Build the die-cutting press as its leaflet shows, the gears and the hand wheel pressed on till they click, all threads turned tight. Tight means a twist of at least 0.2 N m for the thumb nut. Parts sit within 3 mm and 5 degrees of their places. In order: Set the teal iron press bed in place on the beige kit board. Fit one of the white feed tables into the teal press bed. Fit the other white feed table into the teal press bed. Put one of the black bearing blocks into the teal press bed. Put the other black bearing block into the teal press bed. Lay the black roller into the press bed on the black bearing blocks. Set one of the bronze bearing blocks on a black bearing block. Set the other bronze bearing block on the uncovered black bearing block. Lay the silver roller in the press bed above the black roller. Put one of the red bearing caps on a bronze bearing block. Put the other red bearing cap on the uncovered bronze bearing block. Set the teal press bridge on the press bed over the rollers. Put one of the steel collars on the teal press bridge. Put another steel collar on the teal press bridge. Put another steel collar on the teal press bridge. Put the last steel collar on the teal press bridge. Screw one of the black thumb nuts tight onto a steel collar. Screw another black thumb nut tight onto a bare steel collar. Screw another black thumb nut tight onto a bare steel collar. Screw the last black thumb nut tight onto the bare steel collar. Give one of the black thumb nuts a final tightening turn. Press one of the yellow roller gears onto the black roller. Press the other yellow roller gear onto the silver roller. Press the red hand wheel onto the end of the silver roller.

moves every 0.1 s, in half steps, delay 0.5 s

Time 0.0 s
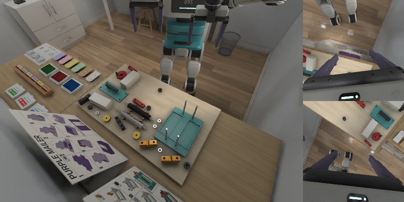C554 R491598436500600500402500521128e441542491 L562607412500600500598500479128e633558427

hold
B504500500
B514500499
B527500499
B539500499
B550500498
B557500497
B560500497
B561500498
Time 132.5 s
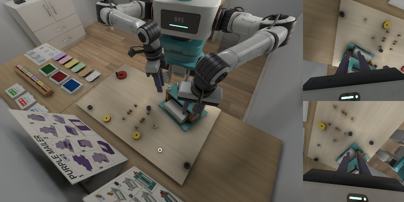C554 R503627355514599495520502598034e447565417 L531626318496599510403494525033e596562355

R488510493500492504500 L449532456473522508500
L471518474484514505500
L490508490
L499502497497500501500
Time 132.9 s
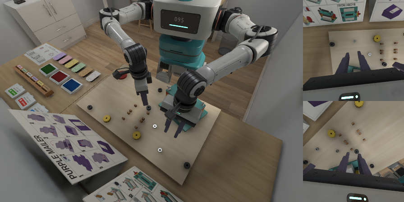C554 R484639346503600500483500599034e449571414 L512639302482597485417493555033e587569354

L500502500
hold
hold
hold
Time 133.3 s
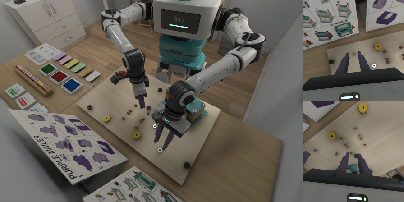C554 R481641344500600501478499597034e450572412 L502645294475593473426500567033e582575353

hold
L500520500
L500544500
L499564497
L499570497
L499558502
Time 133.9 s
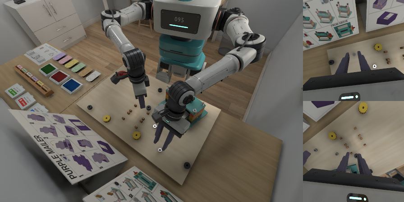C554 R481641344500600500478500598034e450572412 L502645294475593472426500567033e582575353

L499538502
L500518500
hold
hold
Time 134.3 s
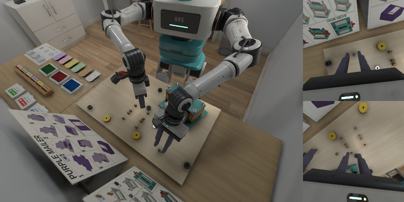C554 R481641344500600500478500598034e450572412 L502655293475593472425500567033e581579353

L500500500500500500466
hold
hold
hold
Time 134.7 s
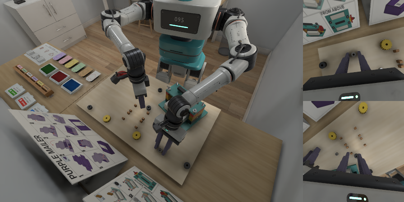C554 R481641344500600500478500598034e450572412 L502663293475593472426500567033e580584353

hold
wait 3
R505502491497488501500 L499478502
R512504482495474502500 L503452504
R522506473492458502500 L516424512501504498500
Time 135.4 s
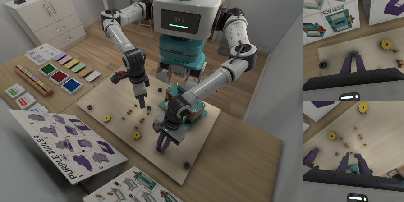C554 R481641344500600500478500598034e450572412 L502663293475593472426500567015e580584353

R526508466491446504500 L534412526503512499500e552444497
R528508463490440506500 L552416545504526497500e578442500
R529508461489438508500 L570432560505542496500
R530510459489438508500 L581444568505550496500
R530510459490438510500 L585450573504550497500
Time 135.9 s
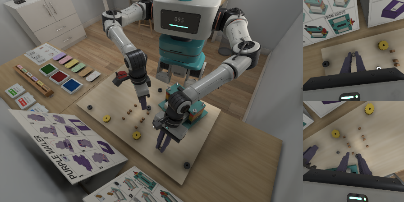C554 R483641342500600498465502594034e451573412 L503656294475593472426500567015e581581353

R529508461490440510500 L586454576504550497500
R525508464491444511500 L586454576503550499500
R520506472492456509500 L584454575502550501500
R514504483494472506500 L585454573502550501500
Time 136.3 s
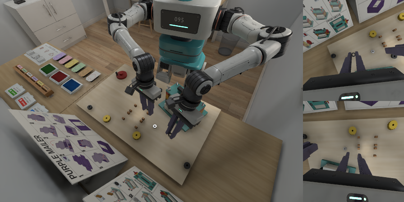C554 R489643333498599490426506568034e458575409 L515638304471593480444501583015e598570353

R508502491496486503500 L582460571503548504500
L574470564503544504500e569510541
L552500543502528501500
L525524521
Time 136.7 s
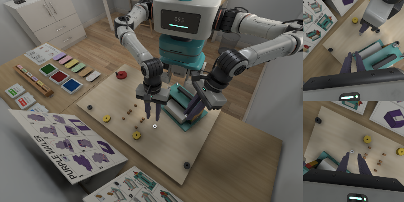C554 R495645325497598482404502530034e465577406 L534627321466594492478500597015e622568358

L508532507
L502524501
L500516500
L500512500
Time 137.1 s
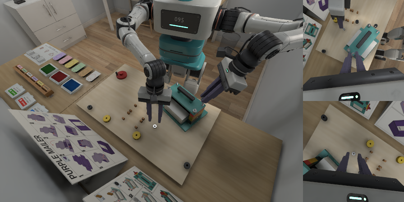C554 R497646323496598480402501520034e467578405 L551620335462593503510501599015e640570367

hold
hold
hold
hold
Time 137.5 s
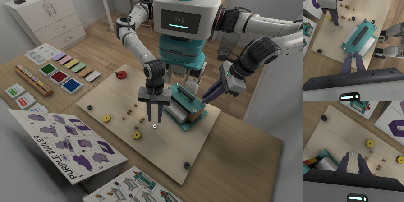C554 R497645323496598480402501520034e467578405 L553626336463593505512500599015e643573368

hold
R497520501502500501500 L499502497
R496542503 L499508497499502502500
R497562501 L501514498
R498572499499500502500 L500518500
R500560500 L500520500
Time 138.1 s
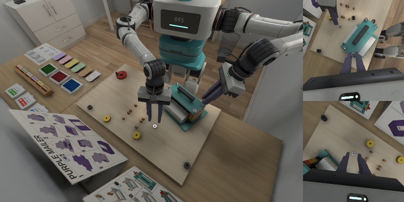C554 R497645323496598480402501521034e467578405 L553627336463593505512500599015e643573368

R500538500500500500466 L500524500
R500518500 L500522500
L500518500
hold
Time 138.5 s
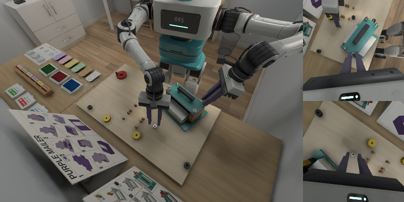C554 R496656324496598480402500521034e467582405 L553629336462593505513500599015e644574368

L500502500
hold
hold
hold
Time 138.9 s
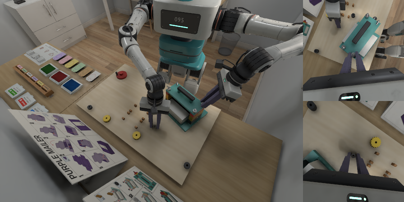C554 R496663324495598480402500520017e468587404 L553633336462593505513500599015e644575368

R500478500
R503454504
R508428514
R518410526 L500502500500500500512
R531408547500498500500
R542418565500496500500
R548428575502494501500
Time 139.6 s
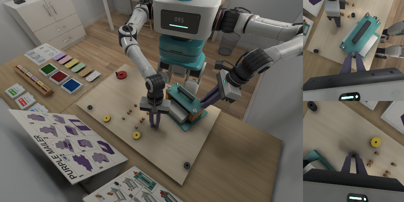C554 R496661324495598480402500520017e467586404 L553634336462593505513500599015e644576368

R554434580503494499500e485446519 L500496500
R557436582 L497474501
R554438583503496499500 L490450501500498500500
R554438583503494499500 L468440505504488497500
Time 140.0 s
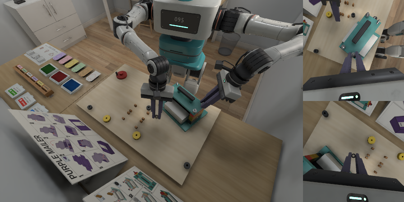C554 R500643330495598479402500520017e463575407 L553634336462592505513500599015e644576368

R554444583 L442440509508474493515e448456473
R549478576503498499500 L424466513513460489500e429452467
R542514565503496499500 L414496514518448489500e418462466
R527534538 L411514512520442488500e412466469
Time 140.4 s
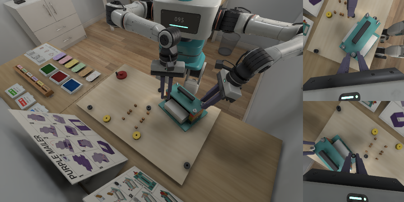C554 R512628347496598479401500516017e458563411 L553632336462592505513500599027e644575368

R512538516500500500500 L413518513518440489500e407470473
R503534504 L412518515516440488500
R500524500 L412518515513440489500
R498516499 L414516514513442489500
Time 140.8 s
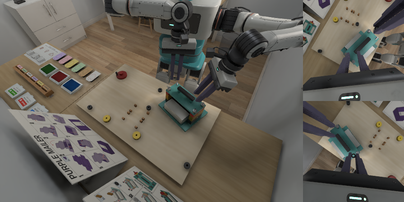C554 R523617364497598479401500514017e459555414 L541621338466594504494494600040e633567363

R500510500 L422516512510446490500
L441512508507458492500
L459508507504472497500
L482504504502486501500
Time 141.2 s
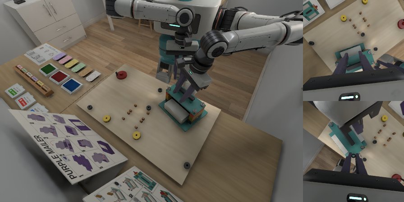C554 R527625370497598480401499513017e460557413 L522624341474596504451483586042e612560357

hold
L500500500
L500500500500500500500
hold
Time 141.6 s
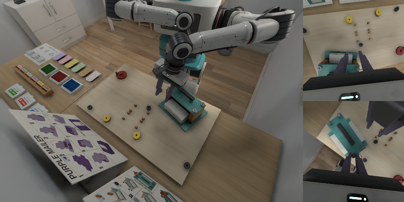C554 R527627370497598480401499513017e460558412 L505628344481598502421483559042e592557357

hold
R501504498
R501508498501500498500
R500514500
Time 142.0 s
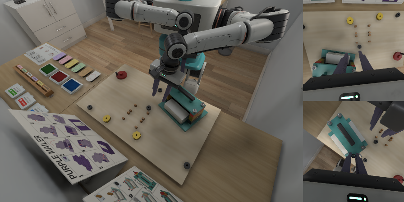C554 R527627370497598480401499513017e460558412 L503628344481598502417482553042e589557357

R498518499498500499500
R500522500
R500522500
R500520500
R500518500
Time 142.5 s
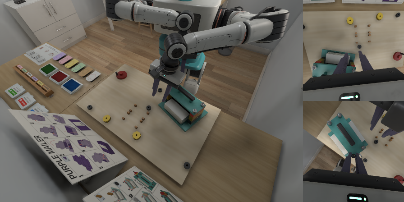C554 R527628370497598480401500513017e460559412 L503628344481598502417483553042e589557357

hold
hold
L500500500
hold
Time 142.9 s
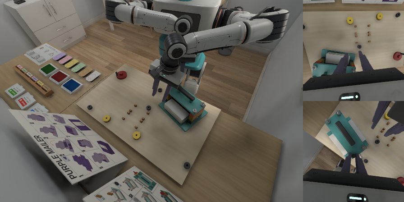C554 R527633369498598479401500513017e459561412 L503628344481598502417483553042e589557357

hold
L484518507501490494500
L469538515502478488500
R500504500 L451560523502466480500
L441572527501460478500
L450562524499466481500
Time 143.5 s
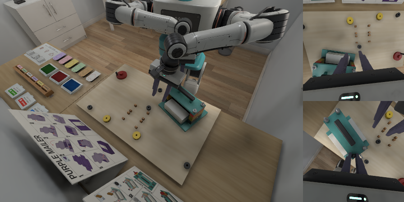C554 R527635369498598479401500513017e459562411 L503628344481598502417483553042e589557357

L465542517498476487500
L483520509498486495500
hold
hold
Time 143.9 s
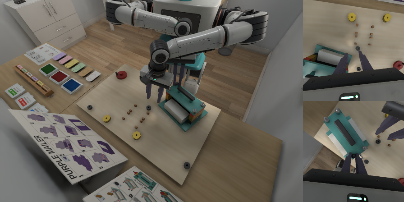C554 R527635369497598479401500513017e459562411 L495638348492600501407492536042e577559359

hold
hold
L499520497
L499544497
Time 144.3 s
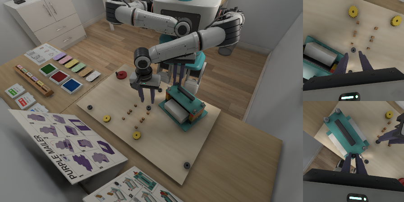C554 R527635369498598479401500513017e459562411 L488646352500600500402500520042e561564363

L501564498
L501570498
L500558500
L500538500e493514501
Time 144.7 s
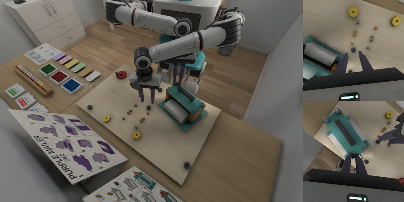C554 R527635369498598479401500513017e459562411 L488646352500600500402500521042e561564363

L498518499
hold
L500500500
L500500500500500500460
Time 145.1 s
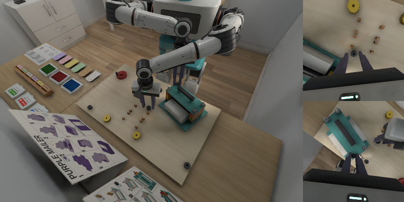C554 R527635369498598479401500513017e459562411 L488660351500600500402500521042e560570362

L501500498500500500460
L501500498500500500460
hold
L500500500500500500468
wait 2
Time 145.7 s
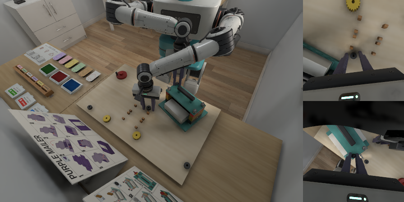C554 R527635369498598479401500513017e459562411 L488663351500600500402500521042e559572362

hold
hold
hold
R500504500502500501511 L500478500
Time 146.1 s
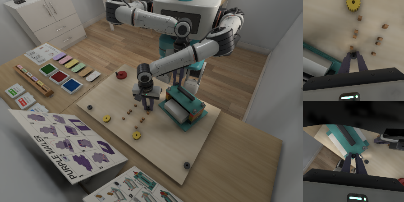C554 R527635369498598479401500513017e459562411 L488663351500600500402500521024e559572362

L500452500
L500424500
R500498500 L503404499
R498476499 L515390497
R491452500498500499515 L533392494503498499500
R462438495500504500500 L561410486503482499500
R427442491502508501500 L585430479500466500500
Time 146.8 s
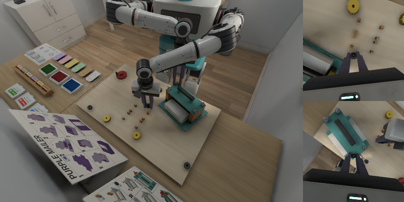C554 R527635369497598480401500513028e459562411 L488656351500600499402500521024e560570362

R399472487501512498500 L603454475500458500500e598454493
R382506486501516498500 L611474473501454498500
R375526485502518501500e427516544 L613484474502452497500
R376528483501518503500 L616486473502452497500
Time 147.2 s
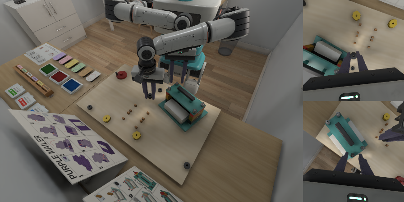C554 R525628369497598479401500513043e458560412 L493633350499600500402499518024e566558363

R377528486502518501500 L617484471501452498500
R375528485500518500500 L614486472501452498500
R376526483499518502500 L607492473501456498500
R376526483501518503500 L596502476501460498500
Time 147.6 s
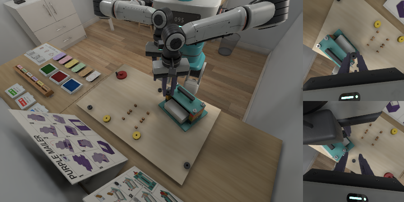C554 R502624367496598480403501523043e444559421 L516624344499600499401499486024e587548361

R376526483502518501500 L563518485501476498500
R375528485500518500500 L529532493
R375528485499518502500e478512531 L505532498
R375526485499518502500 L500524500e498502499
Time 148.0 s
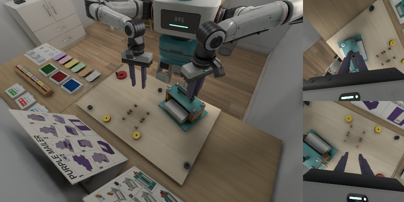C554 R474630363494598481407501536043e430564431 L541620338499600500413499451024e610546363

R376524483499518502500 L500516500
R378528484499518502500 L500510500
R382526486498518503500
R390522487498516503500 L500502500
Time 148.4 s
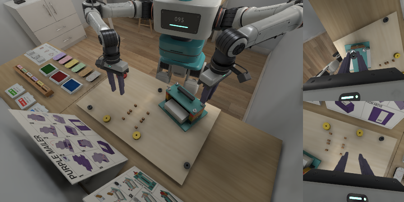C554 R447636360491598483413501549043e422570439 L553625335500600500421500439024e622549365

R417516488499512502500
R448510491499508502500
R475504495
hold
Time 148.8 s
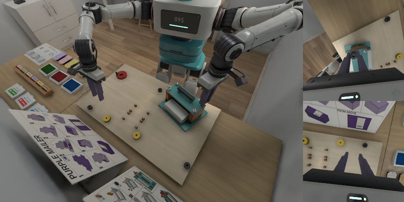C554 R419642357489598484420500560043e420574443 L553628335500600500420500439024e621550365

R501500498
hold
hold
R503520499498502499500 L501502503500498500500
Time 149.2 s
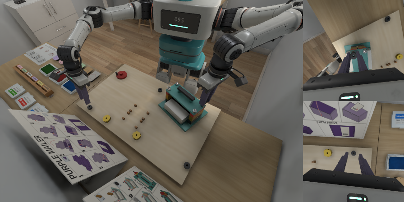C554 R403646356487598485425500566043e421577440 L553628335500600500420500439024e621550365

R503542499 L503508504
R500560500 L501516503
R500568500 L500522500e504514493
R500558500 Le503512495
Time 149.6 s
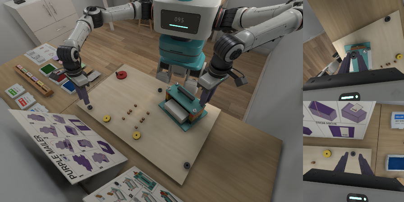C554 R403646355486598485425500566043e421577440 L553628335500600500420500439024e621550365

R501538498 L500506500
R501516498 L499502502500500500500
hold
hold
